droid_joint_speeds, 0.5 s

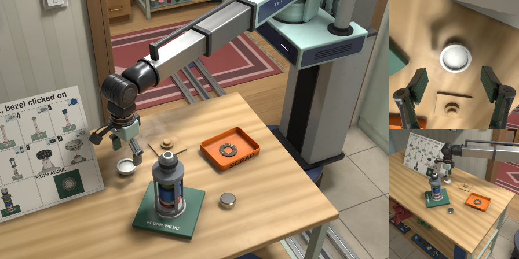R joints -25 88 184 184 0 -89 2, 801 349 64, 0 0 -100, 39 -92 0, 78. Torso joints 625. Camera 1029 1316 1021, -31 -68 -66, -91 41 1

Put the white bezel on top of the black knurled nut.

[0.00, -0.05, 0.005, 0.005, 0.00, 0.05, -0.01, 0.18, 0.000]
